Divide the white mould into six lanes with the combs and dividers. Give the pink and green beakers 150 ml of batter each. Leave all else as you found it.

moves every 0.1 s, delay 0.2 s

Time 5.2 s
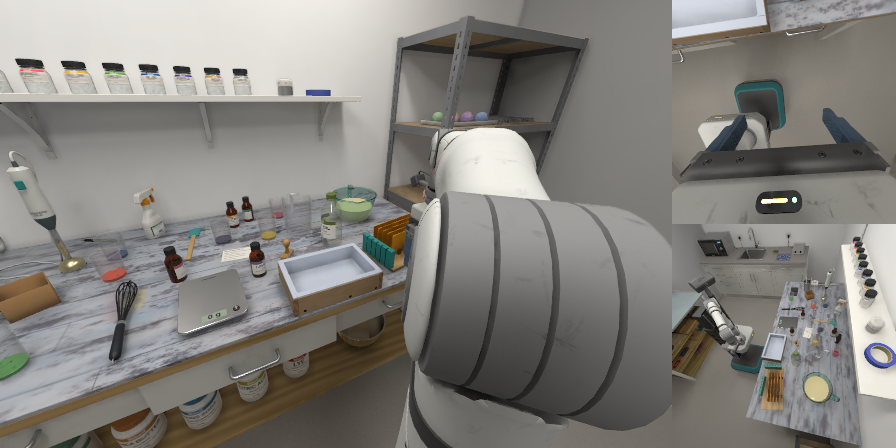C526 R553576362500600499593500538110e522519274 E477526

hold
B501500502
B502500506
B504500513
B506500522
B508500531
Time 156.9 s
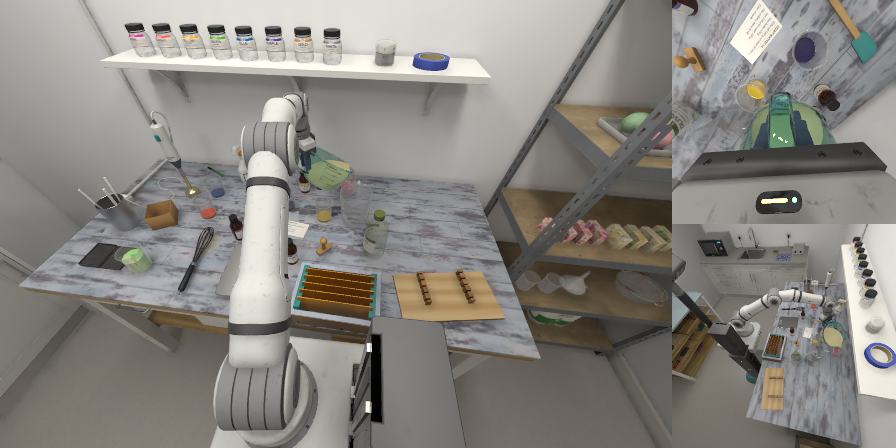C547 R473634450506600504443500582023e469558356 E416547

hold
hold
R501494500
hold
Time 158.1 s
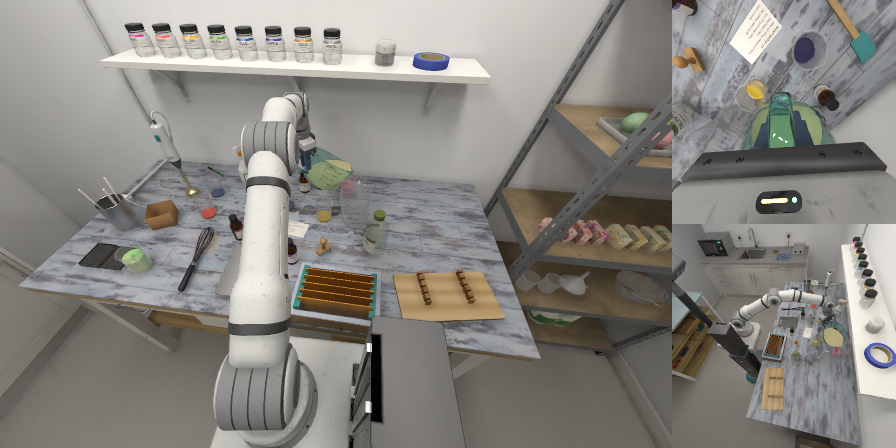C547 R473634450505600504443500582023e469558356 E416547

R501494500
R501493500502500497500
R502493500
R502494500502500497500
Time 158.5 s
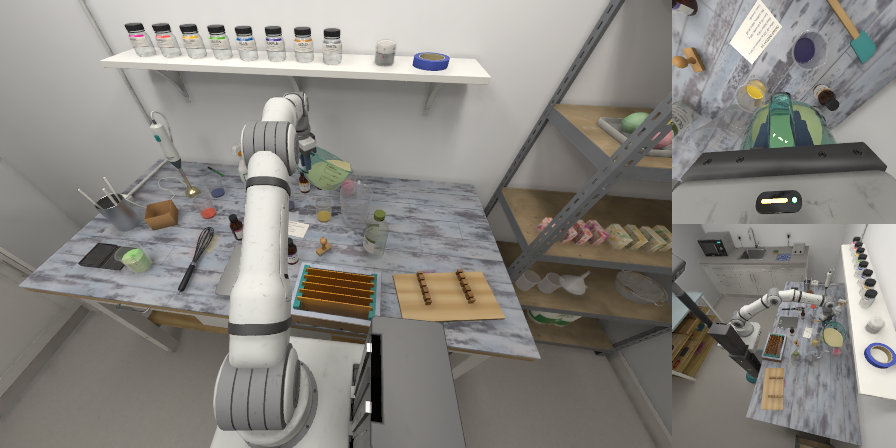C547 R473634450505600504443500582023e469558356 E416547

hold
R501494500
hold
hold
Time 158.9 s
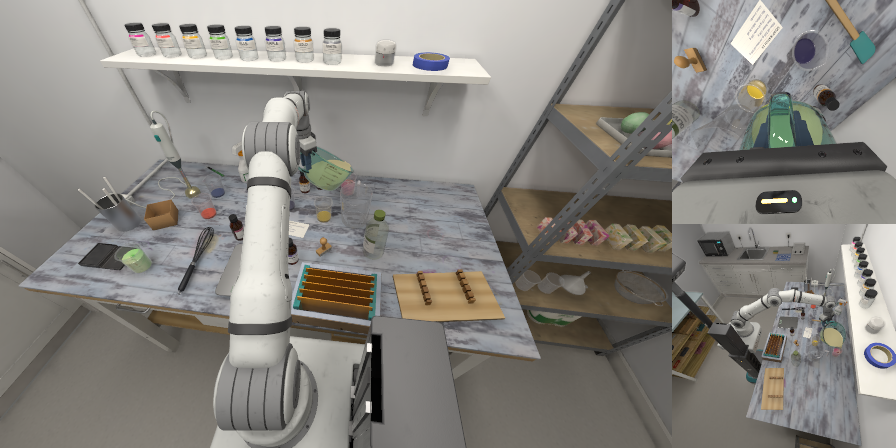C547 R473633450505600503443500582023e470559356 E416547

hold
hold
hold
hold
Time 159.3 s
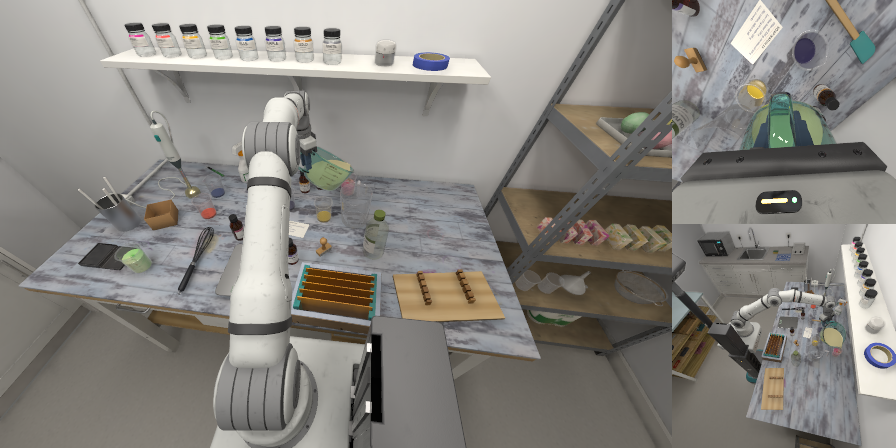C547 R473633450505600503443500582023e470559356 E416547

hold
hold
hold
hold
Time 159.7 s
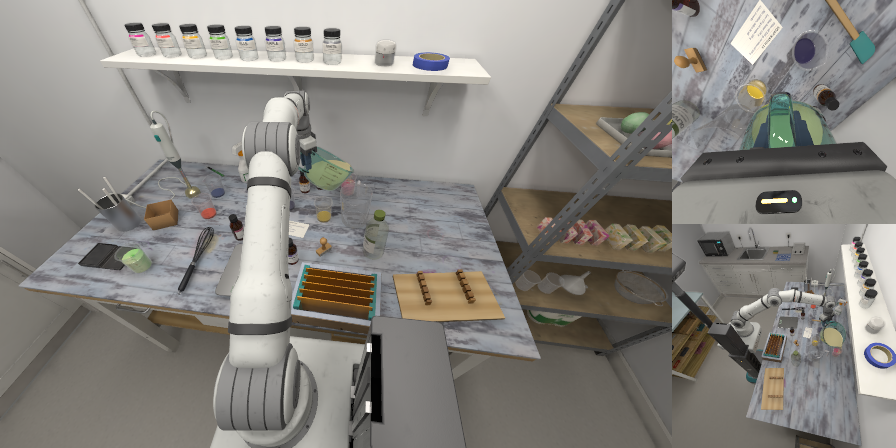C547 R473633450505600503443500582023e470559356 E416547

R501494500502500497500
hold
R501494501
hold
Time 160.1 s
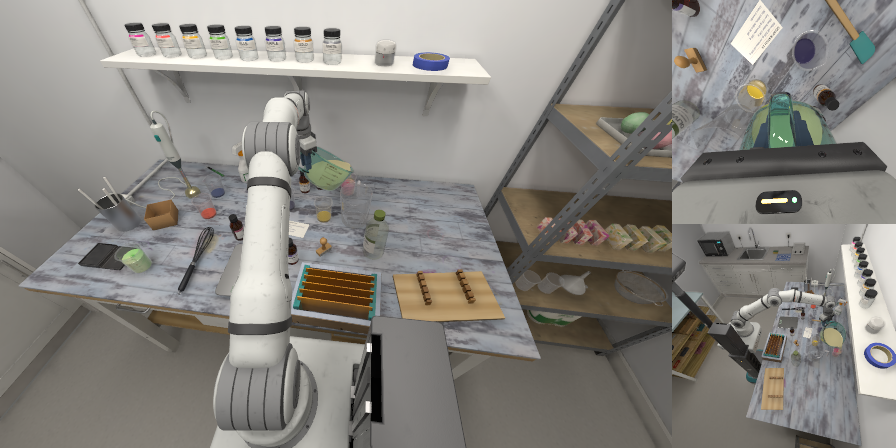C547 R473633450504600503443500582023e470559356 E416547

R501494500
hold
hold
hold
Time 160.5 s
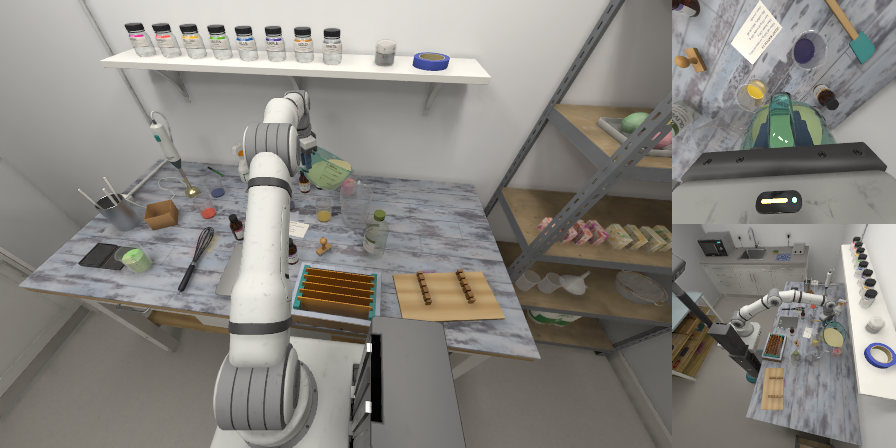C547 R473633450504600503443500582023e470559356 E416547

hold
hold
hold
hold
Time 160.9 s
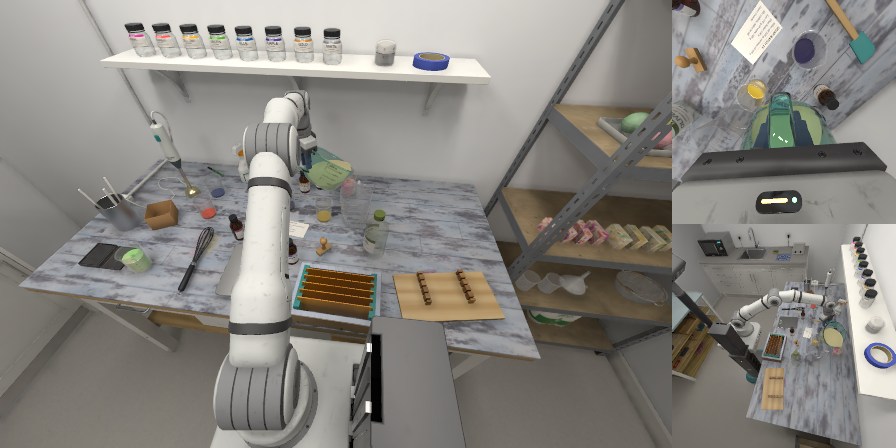C547 R473633450504600503443500582023e470559356 E416547

R500497499504500496500
R499499499505500494500
R498499498505500493500
R497499498505500492500
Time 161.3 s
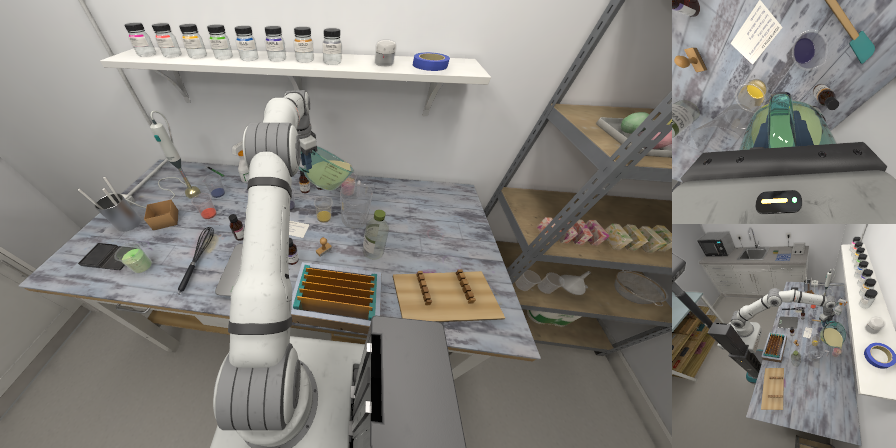C547 R473634450505600504443499582023e469558355 E416547

R497500498505500493500
R498500498505500494500
R500498499504500495500
hold
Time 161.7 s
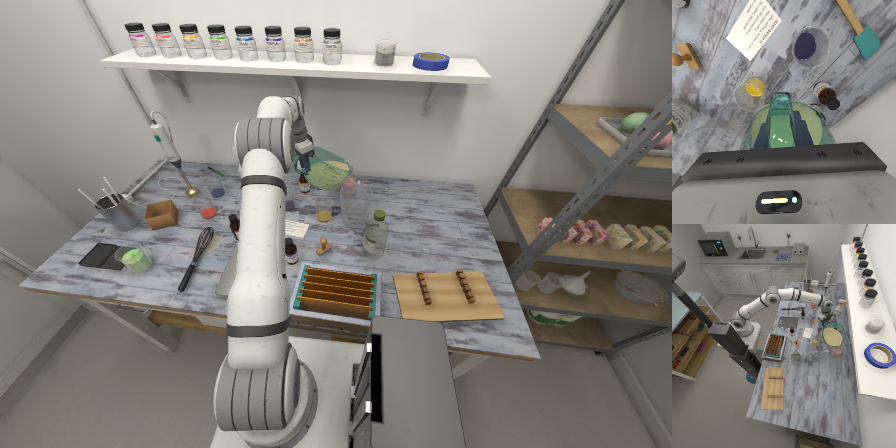C547 R472636450511599508443500582023e467555354 E416547

hold
R501495500
hold
hold
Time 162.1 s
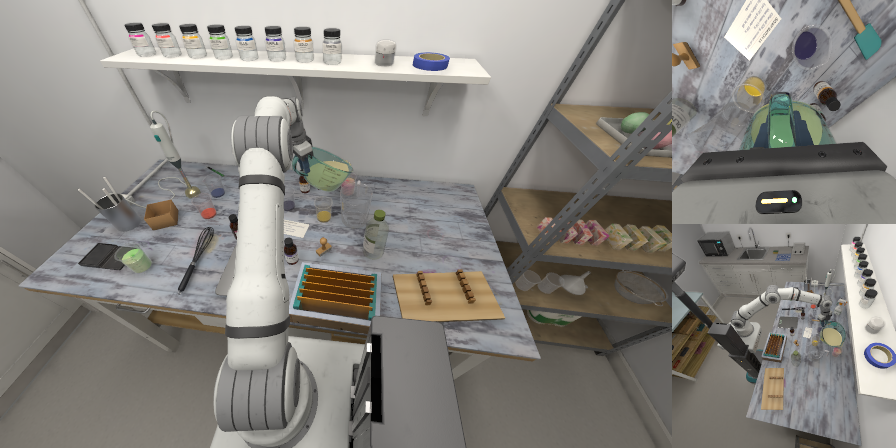C547 R472636450512599509443500582023e467555353 E416547

hold
hold
R501494500502500497500
hold
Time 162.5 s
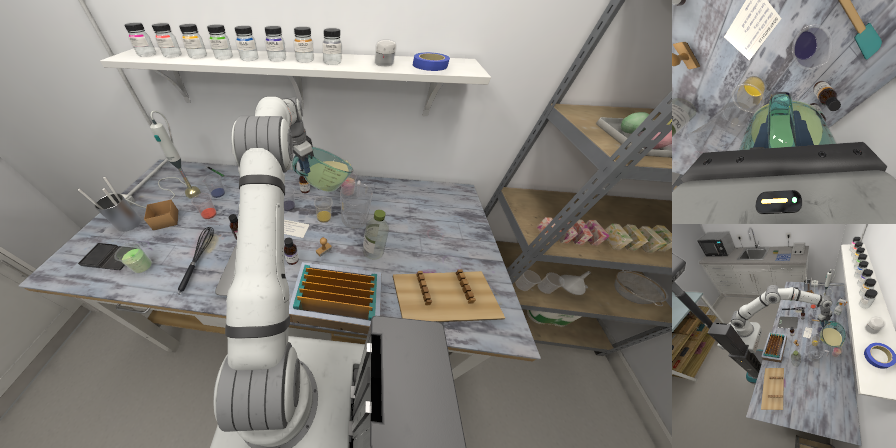C547 R472636450512599509443500582023e467555353 E416547

R502494500502500497500
R502493500501500498500
R502492500
R502493501501500498500
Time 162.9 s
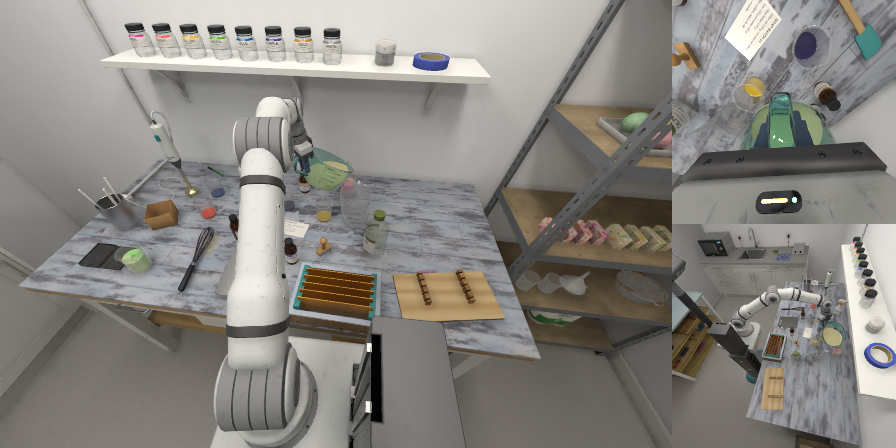C547 R472636450511599508443500582023e467556354 E416547

R502493501502500498500
R501492500501500499500
R502492500
R502492501501500498500
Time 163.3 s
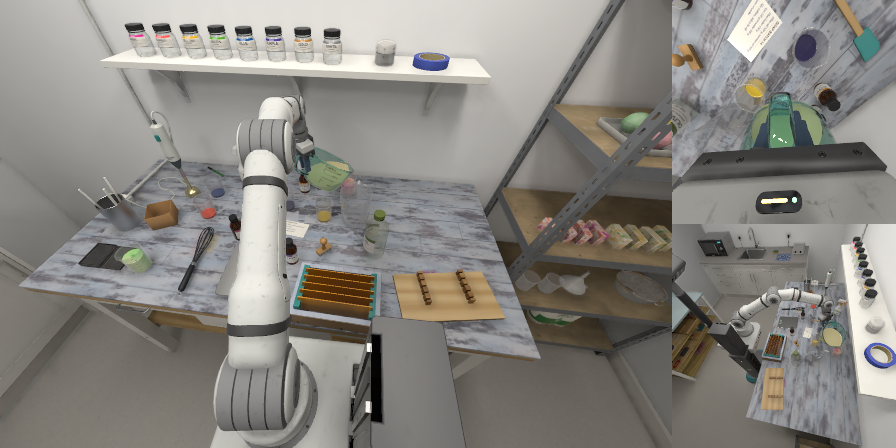C547 R473635450508599506443500582023e468557355 E416547

R502492501502500498500
R502492501502500499500
R502492500
R502492500501500497500
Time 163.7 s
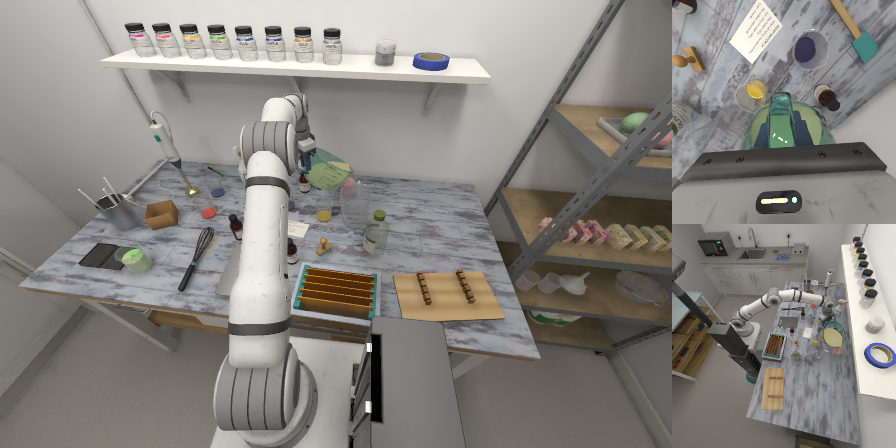C547 R473634450506600504443500582023e469558355 E416547

hold
R501494501
hold
hold
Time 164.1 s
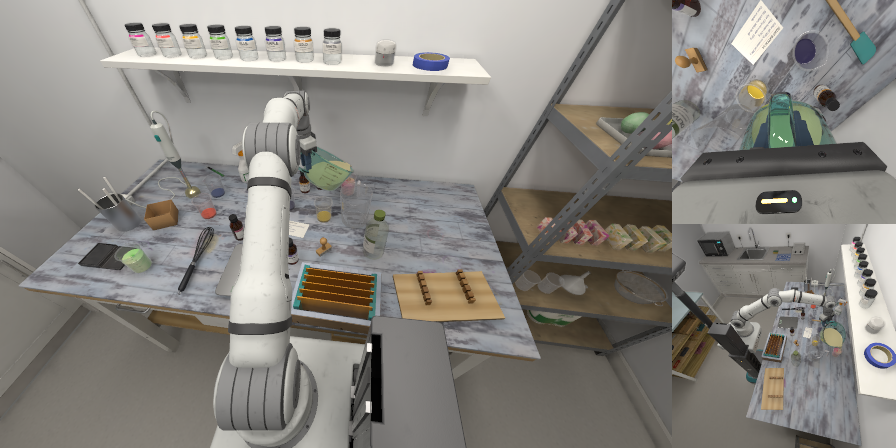C547 R473633450505600503443500582023e470559356 E416547

hold
hold
hold
hold
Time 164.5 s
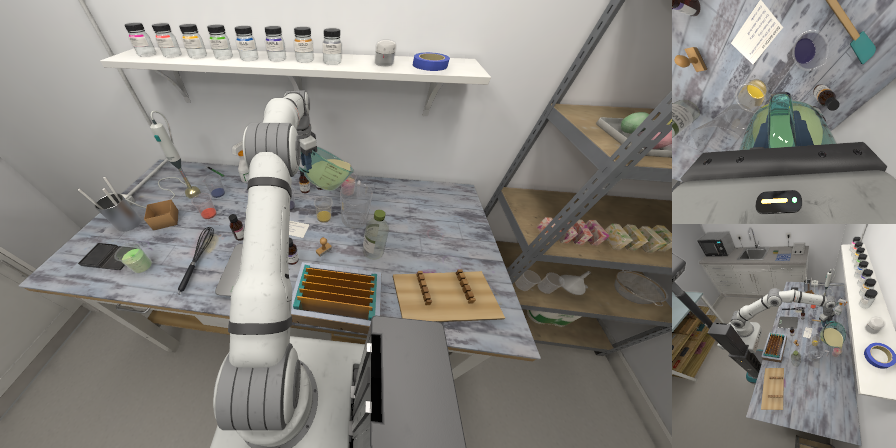C547 R473633450505600503443500582023e470559356 E416547

hold
hold
hold
hold
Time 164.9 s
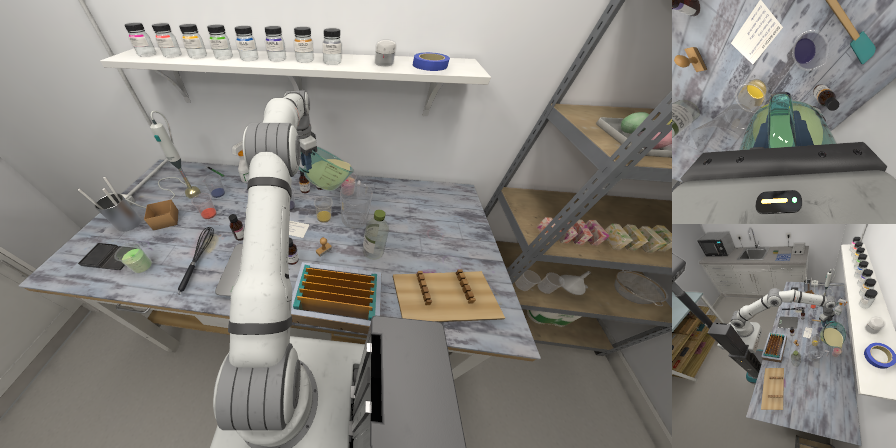C547 R473633450505600503443500582023e470559356 E416547

hold
hold
hold
hold
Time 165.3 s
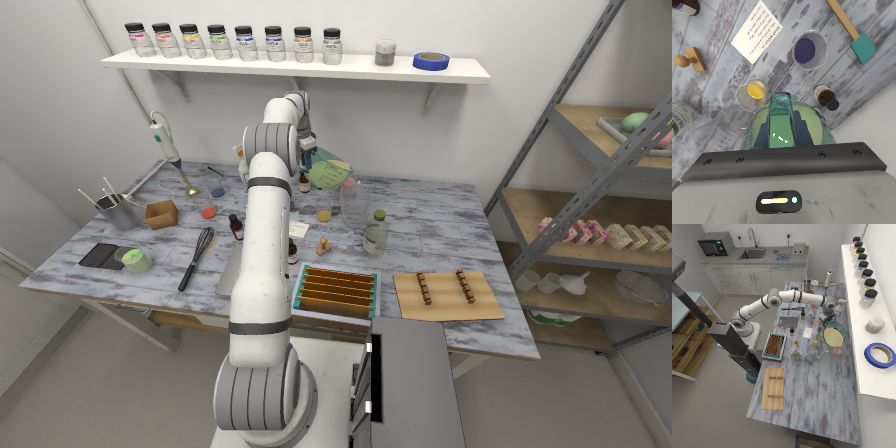C547 R473633450505600503443500582023e470559356 E416547

hold
hold
hold
hold
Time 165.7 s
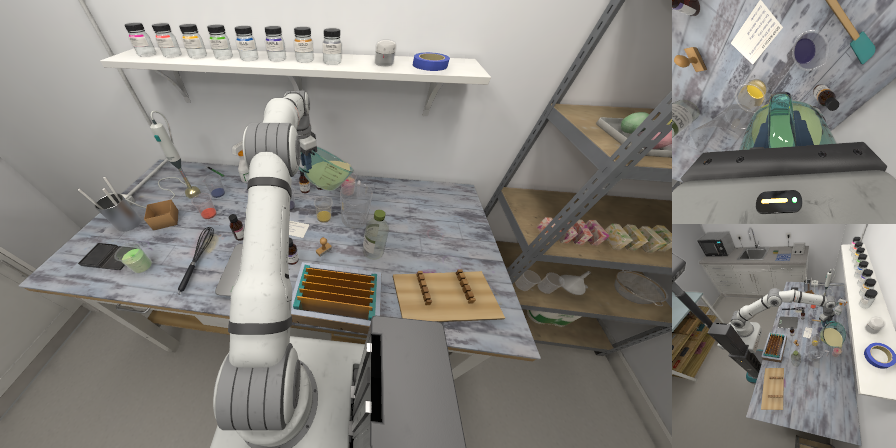C547 R473633450505600503443500582023e470559356 E416547

R500496499503500496500
R499499498504500495500
R498500498505500493500
R497501498506500492500
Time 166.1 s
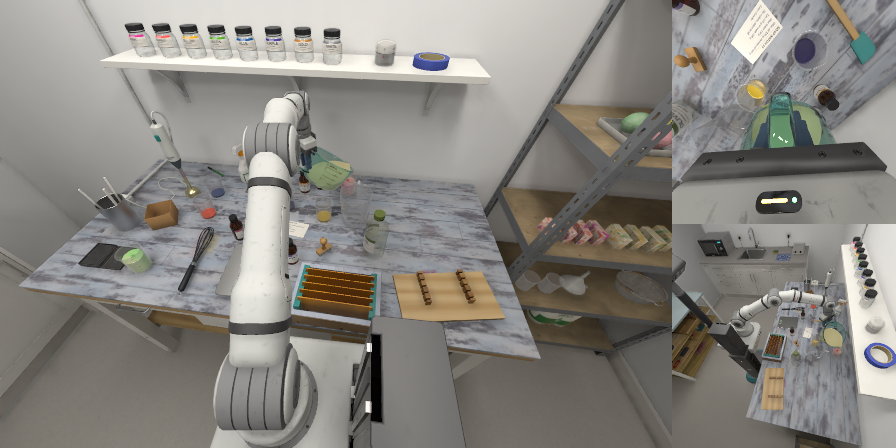C547 R473634450505600504443500582023e469558355 E416547

R497500499506500493500
R498499498504500494500
hold
hold
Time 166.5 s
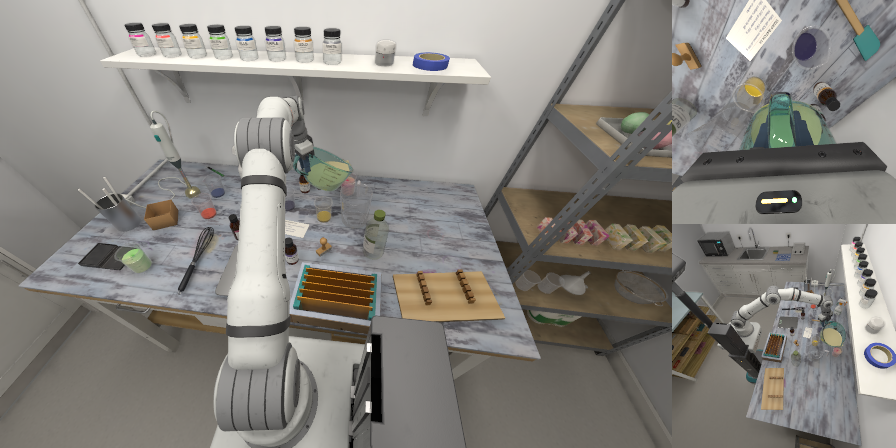C547 R472636450511599508443499582023e467555354 E416547

R501495500503500497500
hold
R501494500503500496500
hold
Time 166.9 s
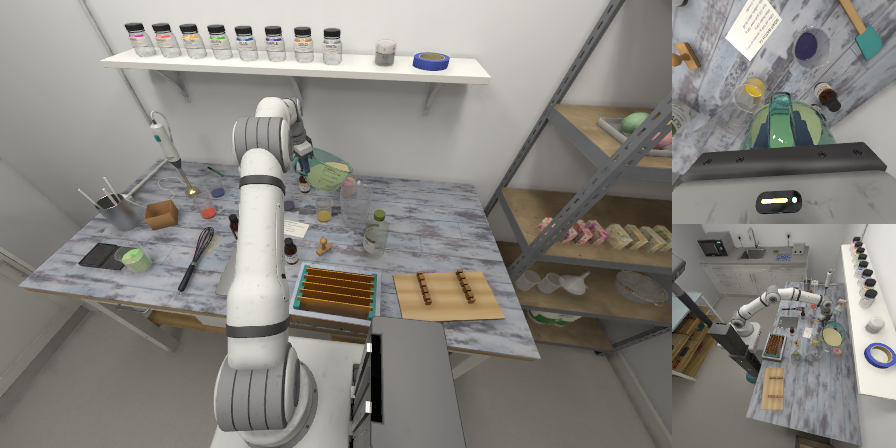C547 R472637449512599508443500582023e467555354 E416547

hold
hold
hold
hold
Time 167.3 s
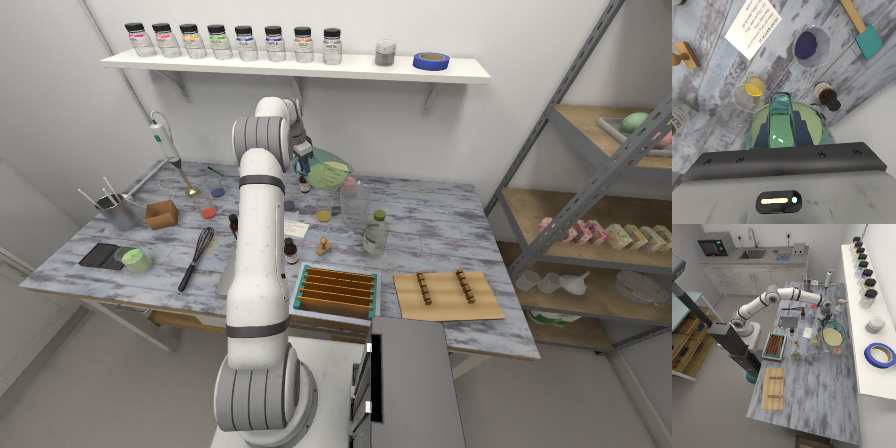C547 R472637450512599509443500582023e467555354 E416547

hold
hold
hold
R500494499503500496500
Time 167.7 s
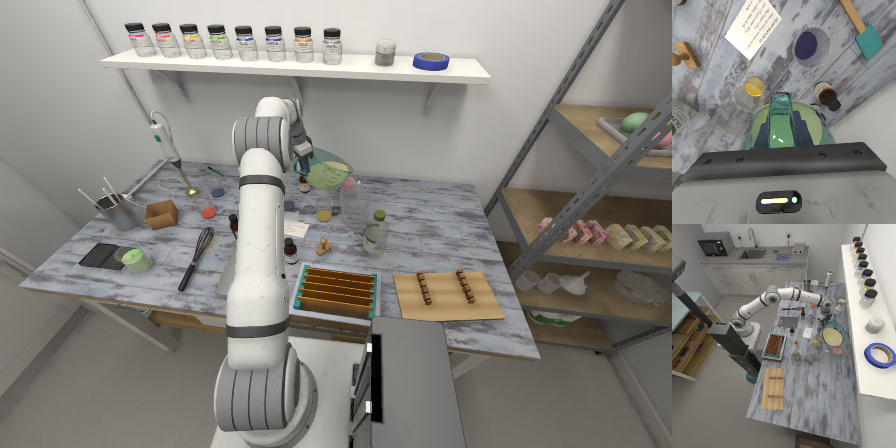C547 R472637450512599509443500582023e467555354 E416547

R500492499504500494500
R499489499505500492500
R498486498507501491500
R497482497508501490500
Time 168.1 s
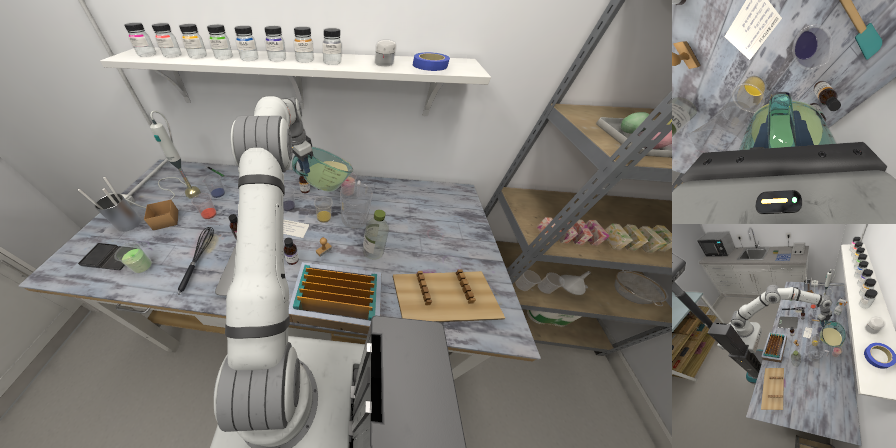C547 R472636449515598510443500582023e466554352 E416547

R498478496508502488500
R498476495508505487500
R498475495508508488500
R500475494507511491500
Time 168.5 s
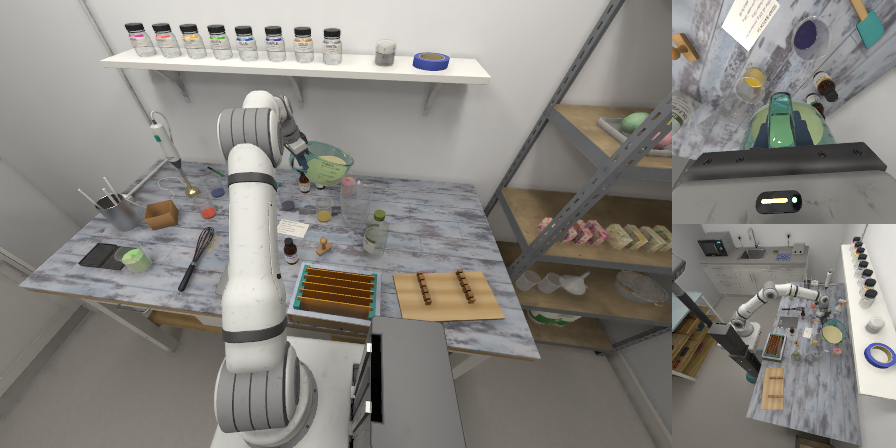C547 R471630448527595517446501584023e462548348 E416547

R502475493505514492500
R504478492503516494500
R505480491503517495500
R506483490502517495500
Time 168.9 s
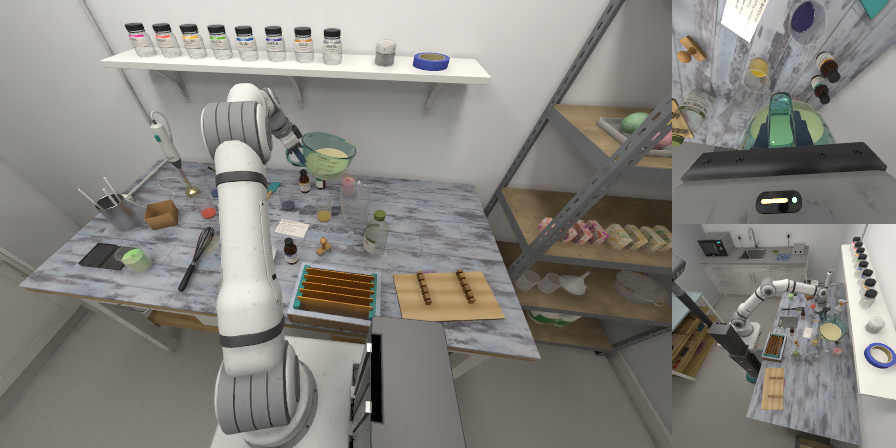C547 R471621446539591515463500593023e459546346 E416547

R507484488502518495500
R507487487501518495500
R508487486501518495500
R509488484501517494500
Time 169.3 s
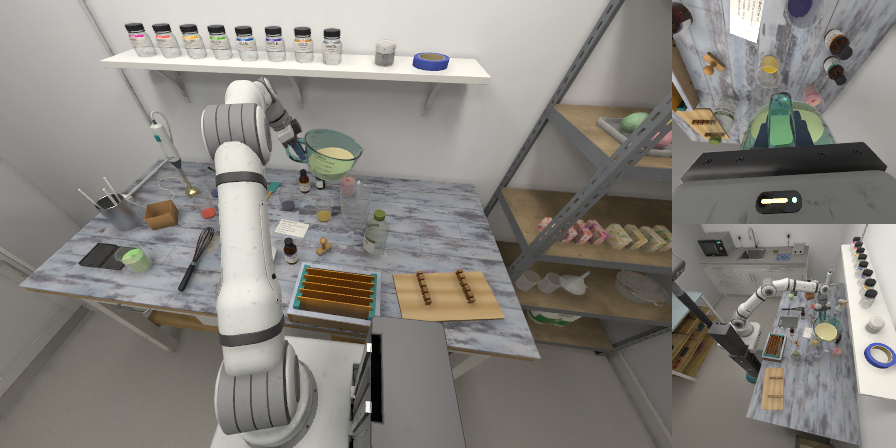C547 R473616442542590505489500599023e459547347 E416547

R509489483500517495500
R509491482500518495500
R509493482499518495500
R509494482499517494500
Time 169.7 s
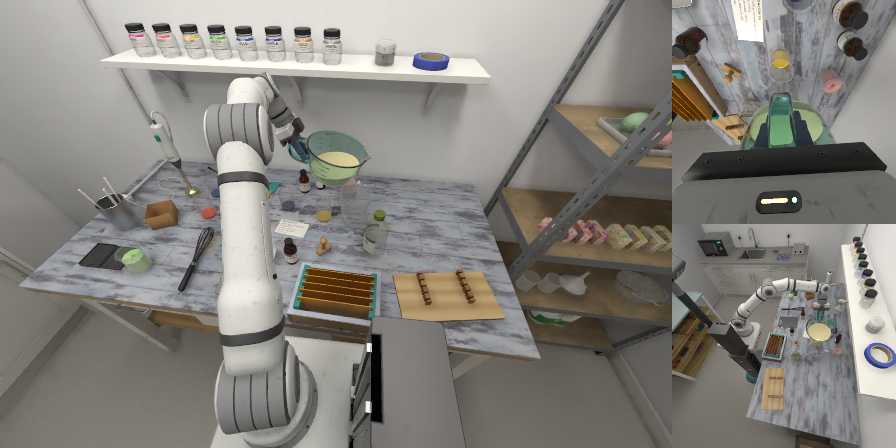C547 R477613435543590493517500599023e461547347 E416547

R509494481498517495500
R510495480498518495500
R510496479498518495500
R510496479498517495500
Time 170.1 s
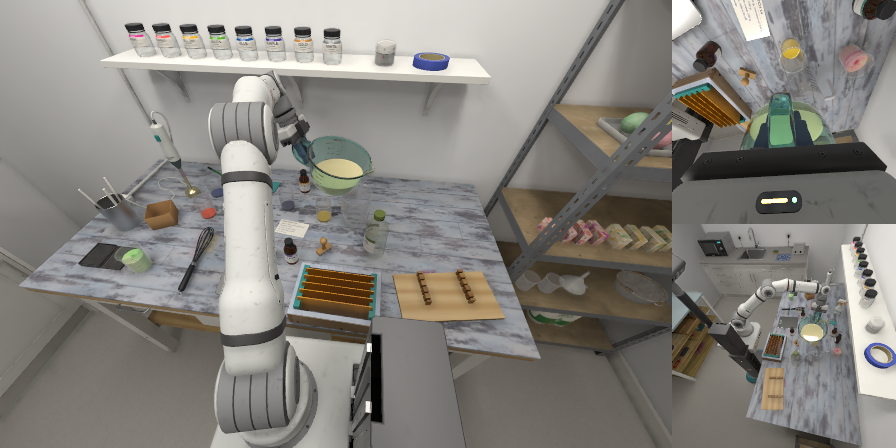C547 R480612428540590481543500590023e464546346 E416547

R509495479497517495500
R510495480496518495500
R509496481496518496500
R509496481497517496500
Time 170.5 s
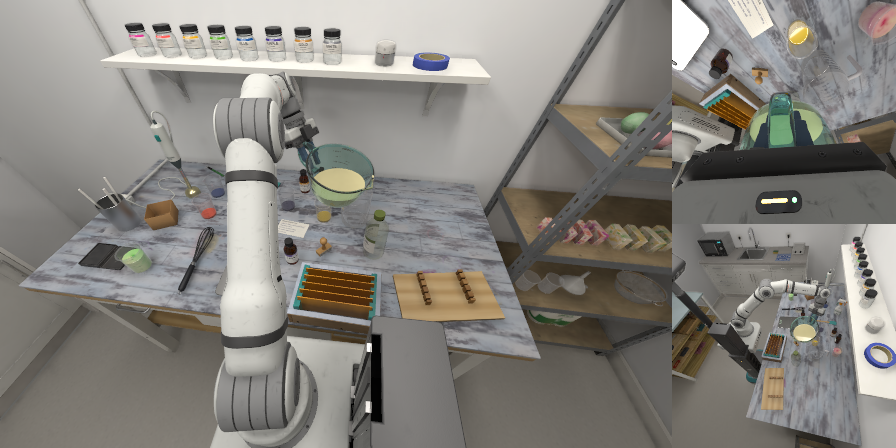C546 R484612420535589470566499575023e467544345 E416547

R510495480496517496500
R510494480495517496500
R510496482495518497500
R510496483496518497500
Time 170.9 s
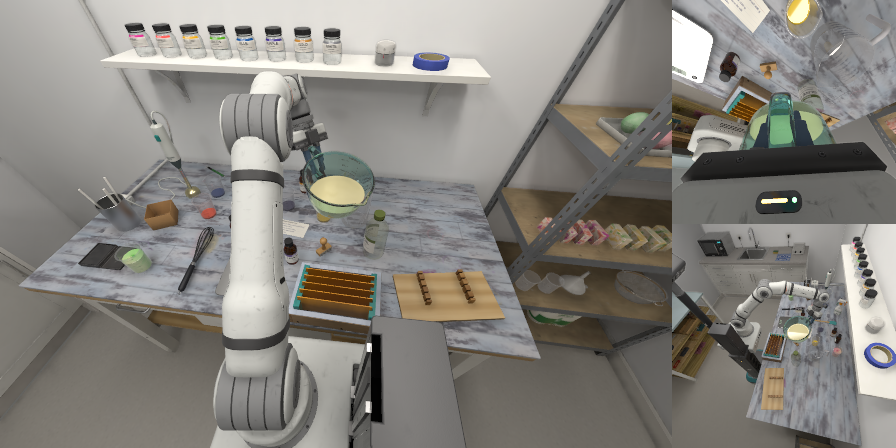C546 R488612412526589461584500554023e471541343 E416547

R511496482495518497500
R511495484495517497500
R511496486494516498500
R507496491495510499500
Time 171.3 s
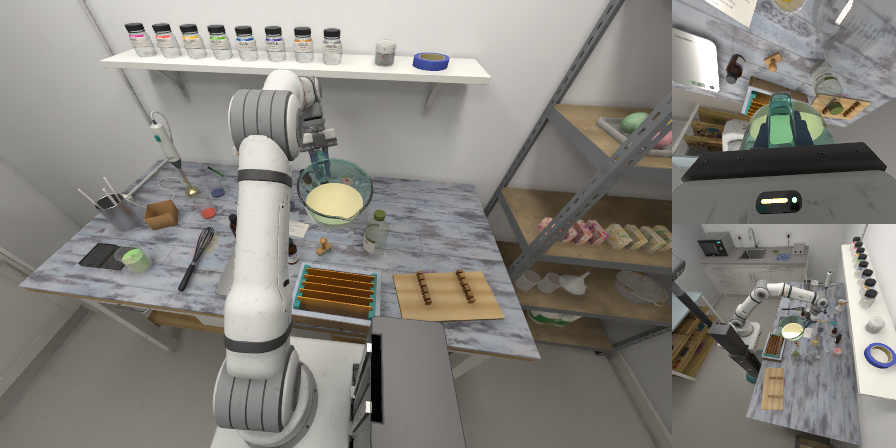C546 R492612405514588455596499529023e476539340 E416547

hold
hold
R499496499493499499500
R500496499491500500500
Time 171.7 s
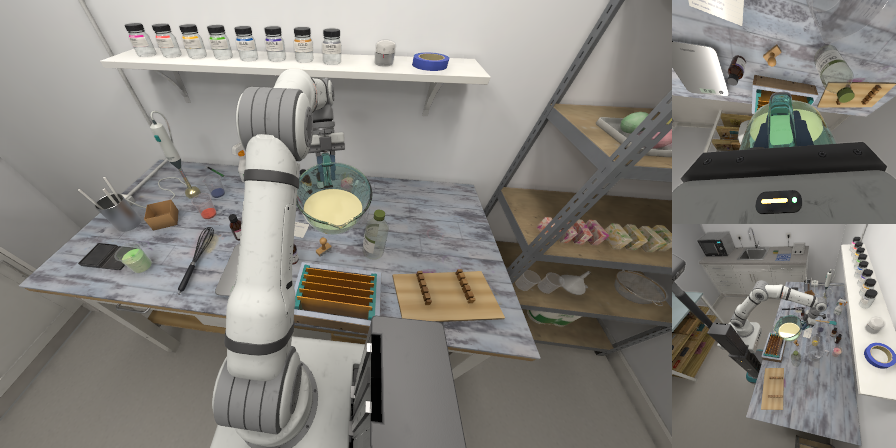C546 R495612403509588453599499517023e478539340 E416547

R500496499493500500500
hold
R501495496495501500500
R506495492493508500500
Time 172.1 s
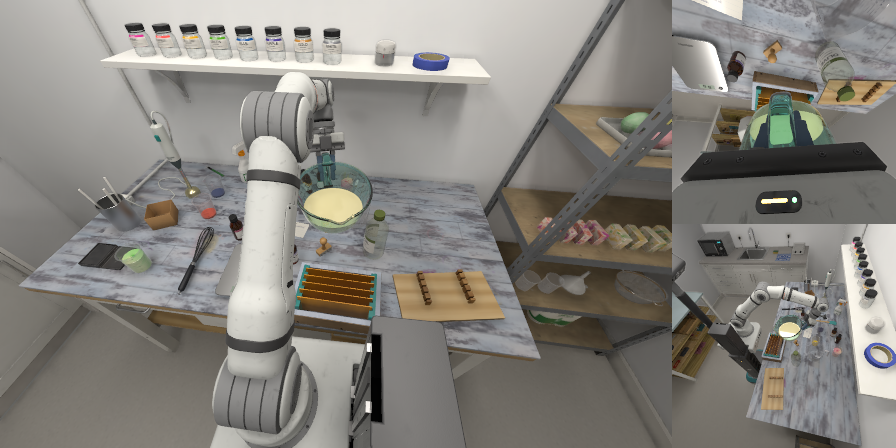C547 R494613403508586450599500517023e478540341 E416547

R511496491494514499500
R515496490495517499500
R515495489494518499500
R516496491494518499500
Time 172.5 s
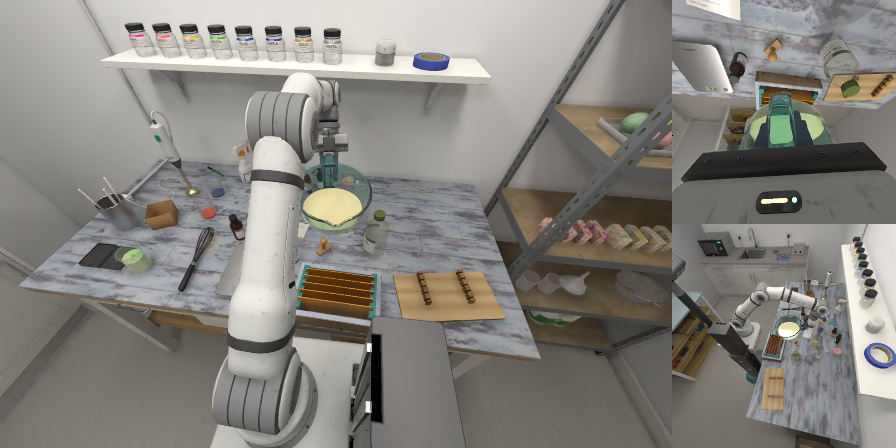C547 R497613400501586449600501503023e482540340 E416547

R517496494494518500500
R517495494494517500500
R517495495493517501500
R516497498494517502500
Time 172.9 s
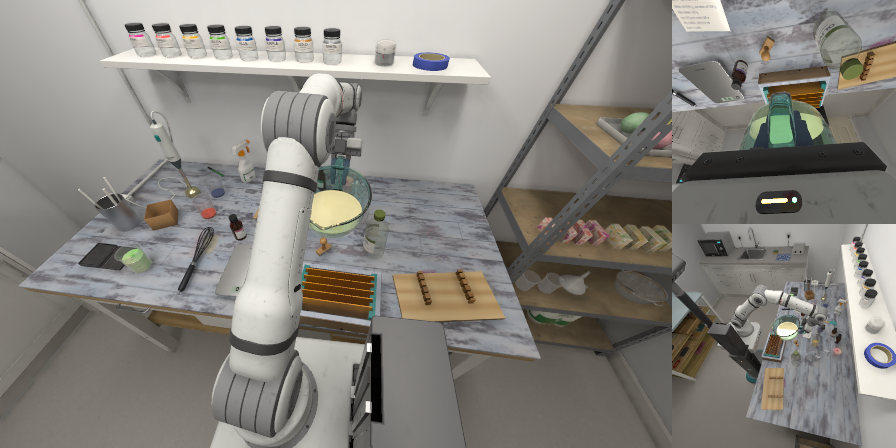C547 R504612398486585449597500474023e489541340 E416547

R516497501495518502500
R517496503495517502500
R516495504495517502500
R516496506495517503500
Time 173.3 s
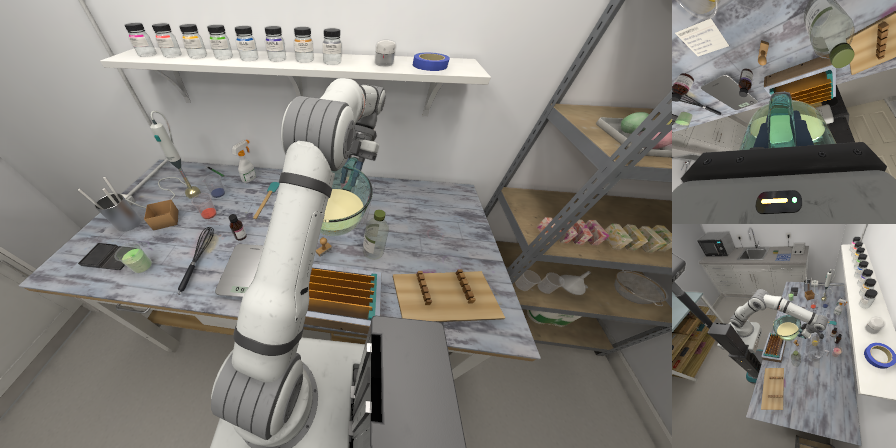C547 R511613398472584453586500449023e496544340 E416547

R515496508496518503500
R515496508496517504500
R515496509497517504500
R515496509497517504500
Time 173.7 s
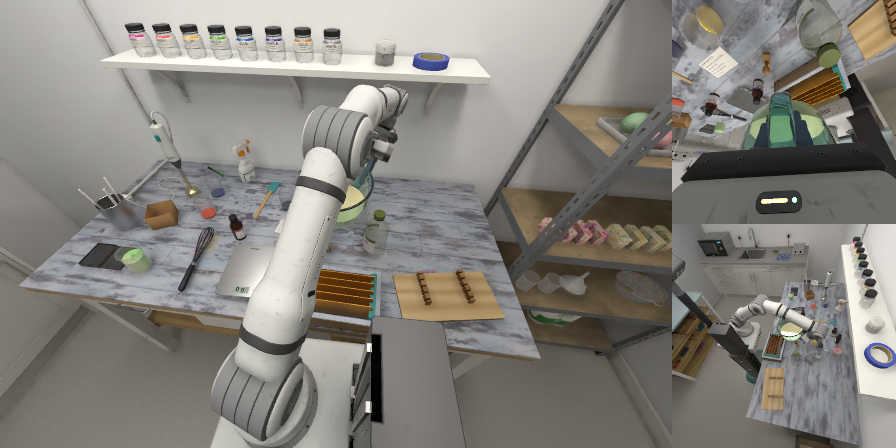C547 R518612401460583461569500428023e503548341 E416547

R515496510497518504500
R516496510497518504500
R516496510497517505500
R515496510498517505500
